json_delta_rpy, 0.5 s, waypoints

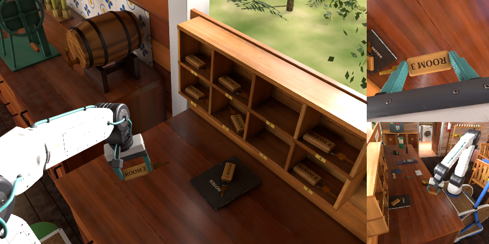R 586 119 174, 14 -13 -98, -88 43 -19, 79. Camera 271 -510 1008, 46 57 -68, 77 -63 -1

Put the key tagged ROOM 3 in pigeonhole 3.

{"arm": {"position": {"x": 95.2, "y": -82.9, "z": 66.2}, "rotation": {"roll": -17.8, "pitch": -11.9, "yaw": 29.3}, "grip": 0.62}}
